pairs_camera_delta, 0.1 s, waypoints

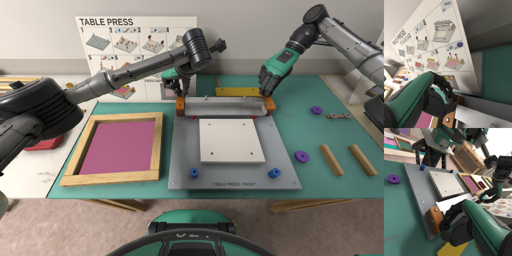R 287 -138 524, 1 58 82, -82 47 -33, 24, tips 15 28 125, 24 67 126, 6 66 126, -10 40 66, -21 39 59. L -44 -134 523, 0 58 82, 64 63 -44, 25, tips 15 -28 125, 24 -68 126, 6 -67 126, -10 -41 66, -21 -39 60. Base. Head 0 46. Camera 441, 0 -57 -82

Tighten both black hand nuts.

R: position x=+0 y=+1 z=+0 rotation rx=-0.1 ry=+0.0 rz=+0.2 grip=-16 thumb thumb_x=+2 thumb_y=+19 thumb_z=-6 index index_x=-1 index_y=-11 index_z=-3 middle middle_x=-1 middle_y=-8 middle_z=-3 ring ring_x=+0 ring_y=+0 ring_z=-2 little little_x=+1 little_y=+0 little_z=-2 | L: position x=+0 y=+0 z=+1 grip=-17 thumb thumb_x=+1 thumb_y=-15 thumb_z=-5 index index_x=-1 index_y=+9 index_z=-2 middle middle_x=+0 middle_y=+7 middle_z=-3 ring ring_x=+0 ring_y=+0 ring_z=-2 little little_x=+0 little_y=+0 little_z=-2 | base forward=+0 left=+0 turn_left=+0.0 | head pan=+0.0 tilt=-0.7
